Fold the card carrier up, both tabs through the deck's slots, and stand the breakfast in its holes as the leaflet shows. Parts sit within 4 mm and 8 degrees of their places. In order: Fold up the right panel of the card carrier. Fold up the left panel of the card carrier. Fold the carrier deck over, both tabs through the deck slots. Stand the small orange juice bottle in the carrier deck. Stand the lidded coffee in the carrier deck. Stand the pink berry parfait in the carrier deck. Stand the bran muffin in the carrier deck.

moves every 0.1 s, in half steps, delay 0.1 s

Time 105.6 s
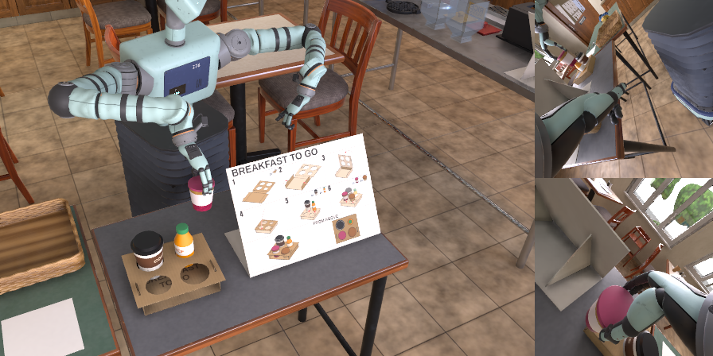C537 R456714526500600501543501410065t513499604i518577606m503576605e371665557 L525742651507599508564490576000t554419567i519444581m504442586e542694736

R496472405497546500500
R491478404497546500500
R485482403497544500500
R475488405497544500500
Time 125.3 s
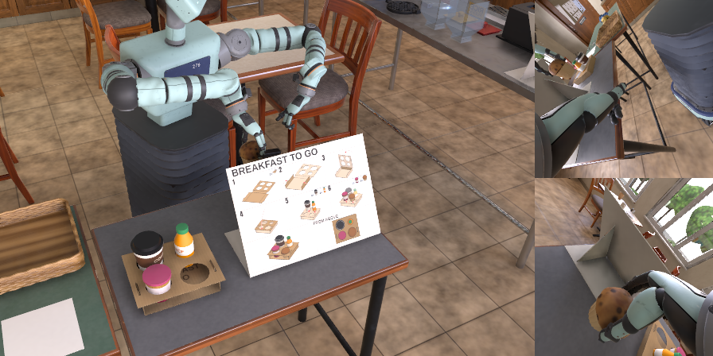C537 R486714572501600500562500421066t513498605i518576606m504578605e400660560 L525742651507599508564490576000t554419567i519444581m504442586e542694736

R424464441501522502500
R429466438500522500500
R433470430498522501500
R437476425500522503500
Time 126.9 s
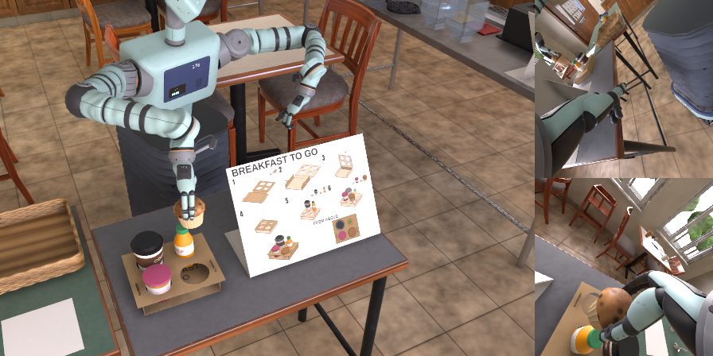C537 R452716500500600501503501400064t512499605i517574605m504576606e384668555 L525742650507599508564490576000t554419567i519444581m504442586e542694736

R505580452497514500500
R505584465497510500500
R504572478
R503554490
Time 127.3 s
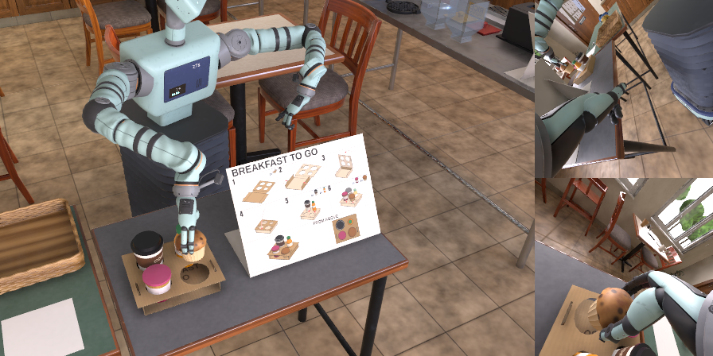C537 R453732490499600501494501400063t512499605i517574605m504576606e391676554 L525742650507599508564490576000t554419567i519444581m504442586e542694736

R502530499
hold
R498496504499500498500
hold
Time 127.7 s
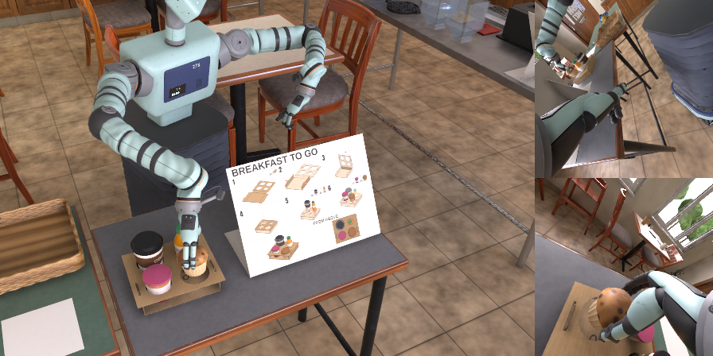C537 R453740489500600500494500400063t512499605i517574605m504576606e393681554 L525742650507599508564490576000t554419567i519444581m504442586e541694736

hold
hold
hold
R500496503
R501496504
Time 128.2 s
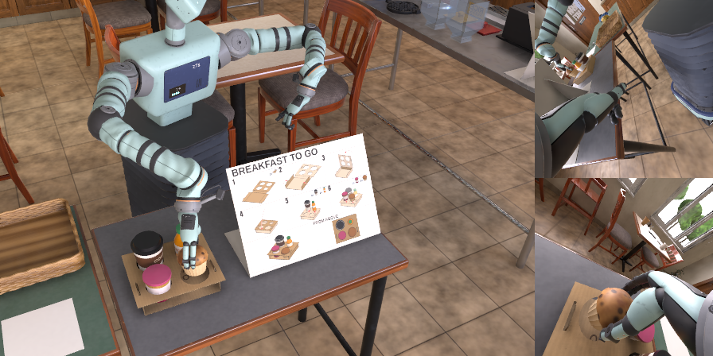C537 R453740489500600500494500400063t512499605i517574605m504575606e392681553 L525742650507599508564490576000t554419567i519444581m504442586e541694736

hold
hold
hold
R498512501
R498528501
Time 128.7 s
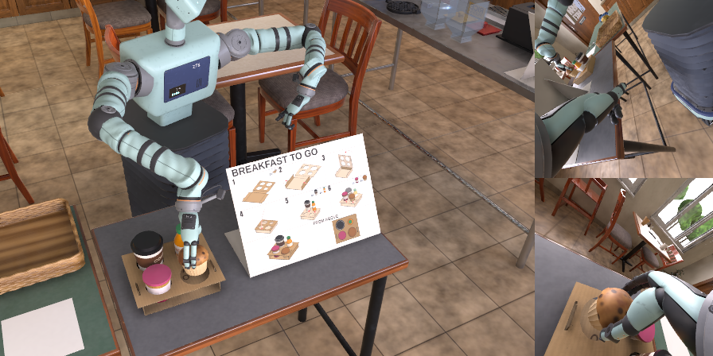C537 R453740489500600500494500400063t512499605i517574605m504575606e393682553 L525742651507599508564490576000t554419567i519444581m504442586e541694736

R497534502t501508500i500494500
R497534502
R498532501
R498526501
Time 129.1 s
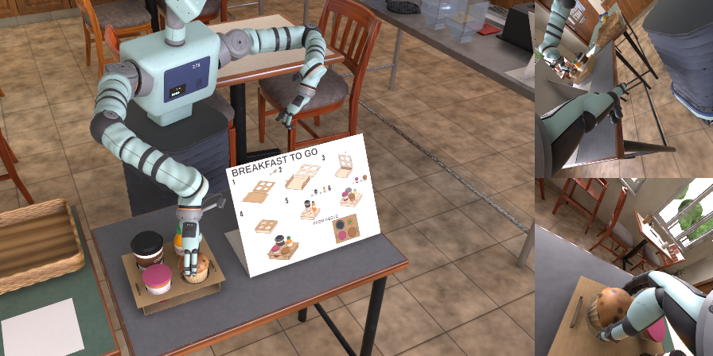C537 R453748489500600500494500400063t513500605i517574605m504575606e393685553 L525742650507599508564490576000t554419567i519444581m504442586e542694736

R497520502
R498514504
hold
hold
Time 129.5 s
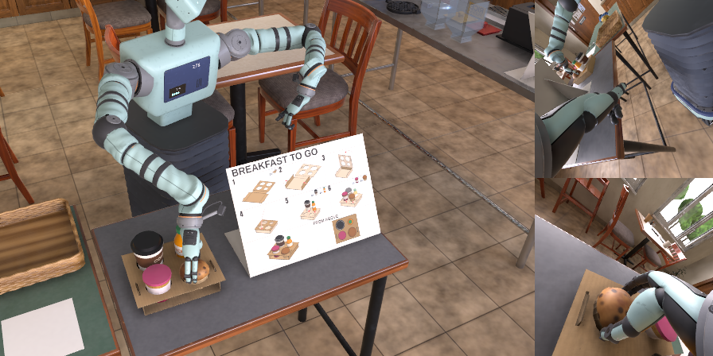C537 R453753489500600500494500400062t513500604i517574605m504575606e394688553 L525742650507599508564490576000t554419567i519444581m504442586e541694736

hold
R498498501t500504501i500497500
Rt500499500i500500501m500499500
Ri500501500m500501500
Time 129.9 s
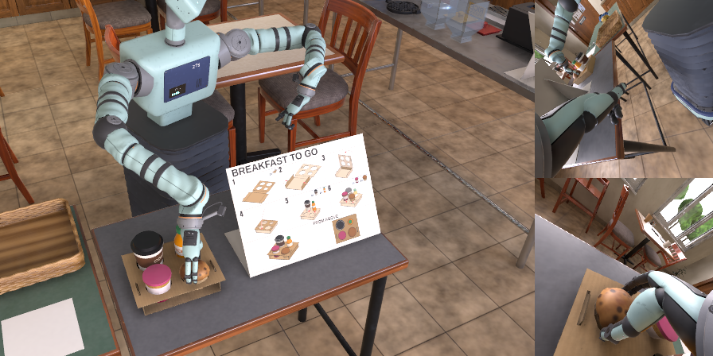C537 R453753489500600500494500400063t513499604i517574606m504575606e394688553 L525742651507599508564490576000t554419567i519444581m504442586e542694736

Rt500499500i500502500m500502500
Rt500498500i500502500m500503500
Rt500498500i500503500m500504500
Rt500493499i500510500m500510500
Rt500488496i500515497m500514498
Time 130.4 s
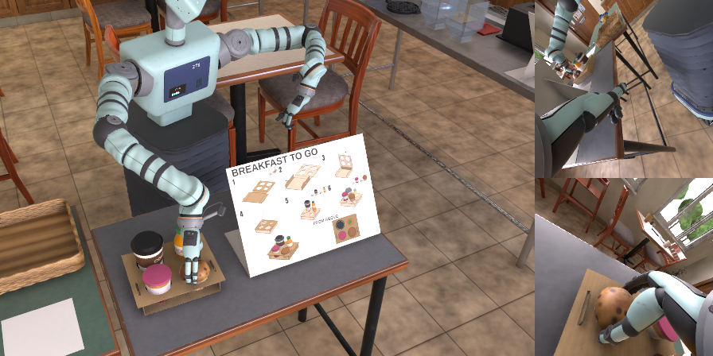C537 R453754489500600500494500400070t513495604i517578606m504579606e394688553 L525742651507599508564490576000t554419567i519444581m504442586e542694736

Ri500513496m500513497
Rt500495498m500508498
hold
hold
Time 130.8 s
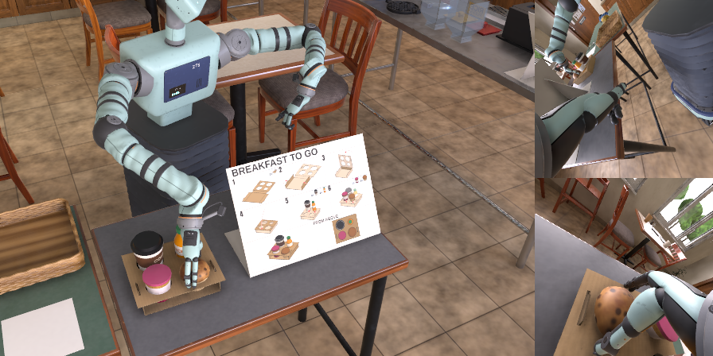C537 R453754489500600500494500400081t513485601i517589604m504593603e394688553 L525742651507599508564490576000t554419567i519444581m504442586e542694736

R497490502
R497476502
R500456503
R500436503
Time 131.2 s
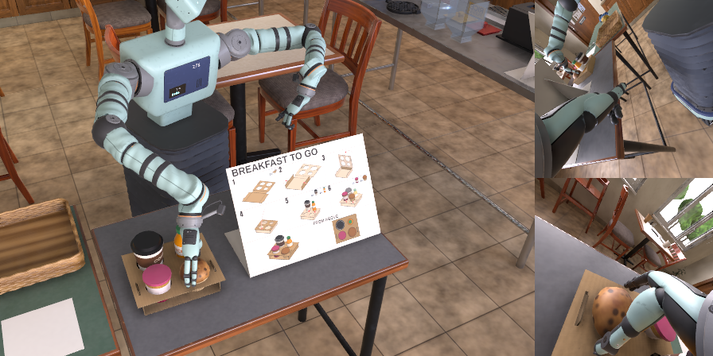C537 R453752489500600500494500400081t513486601i517589604m504594604e394687553 L525742650507599508564490576000t554419567i519444581m504442586e542694736

R497422502
R495416503
R483418507
R469424515
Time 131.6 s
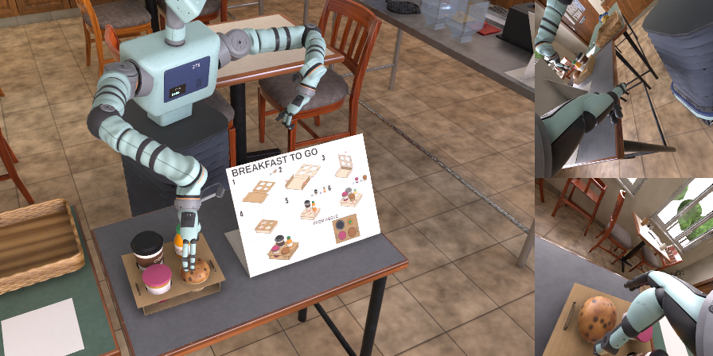C537 R453736489500600500494500400081t513486601i517589604m504594604e391679554 L525742651507599508564490576000t554419567i519444581m504442586e541694736

R453434524
R440446530
R439458528
R447466525
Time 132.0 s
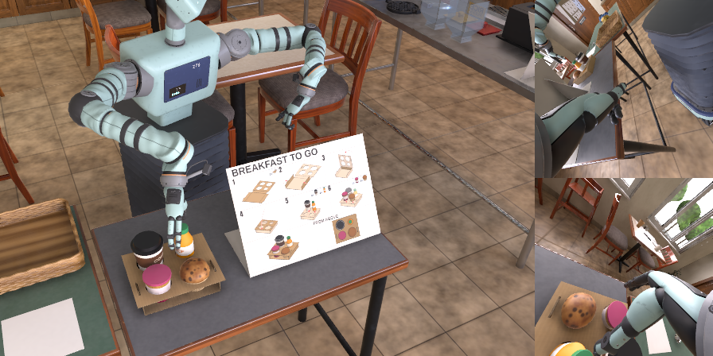C537 R442721494501600499494499400081t513486601i517590604m504594604e376669556 L525742651507599508564490576000t554419567i519444581m504442586e541694736

R464478518
hold
R497496502
hold
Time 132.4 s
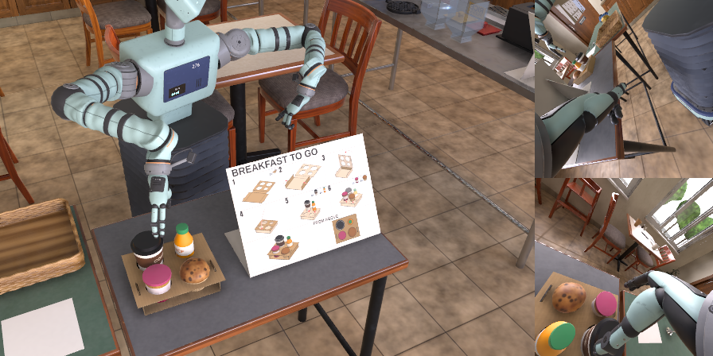C537 R436717497500600500494500400081t513486601i517590604m504594604e371667557 L525742651507599508564490576000t554419567i519444581m504442586e542694736

hold
hold
hold
hold
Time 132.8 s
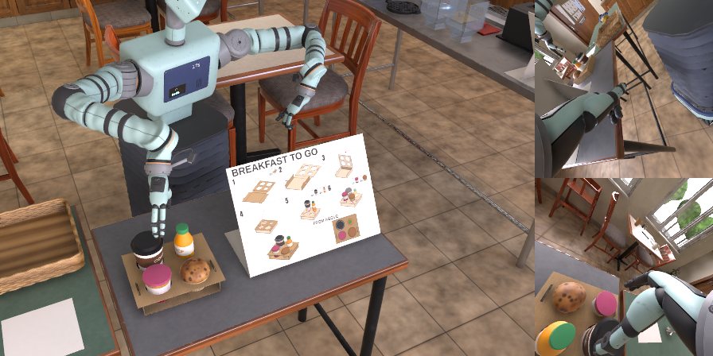C537 R436717497500600500494500400081t513486601i517590604m504594604e371667557 L525742650507599508564490576000t554419567i519444581m504442586e542694736

R498498501
hold
hold
hold
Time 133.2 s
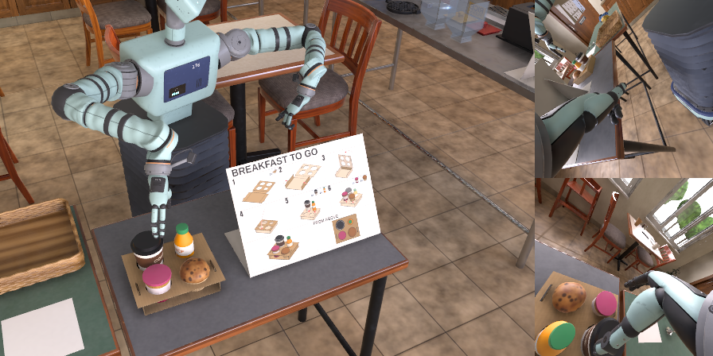C537 R436717497500600500494500400081t513486601i517590604m504594604e371667557 L525742650507599508564490576000t554419567i519444581m504442586e542694736

done
